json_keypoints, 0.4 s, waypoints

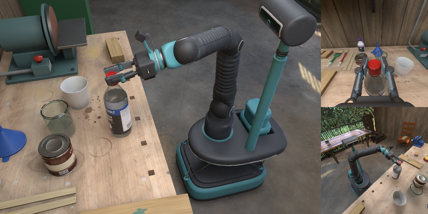R 605 274 1124, 98 -1 -20, -1 -100 1, 32. Camera 609 935 1609, -16 -70 -69, -97 24 -1
{"arm": {"points": [487.3, 274.8, 1148.1, 605.0, 299.8, 1123.5, 604.5, 247.4, 1123.9]}}

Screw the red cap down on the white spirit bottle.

{"arm": {"points": [507.1, 332.6, 1142.8, 619.1, 291.3, 1118.1, 597.1, 254.2, 1118.0]}}
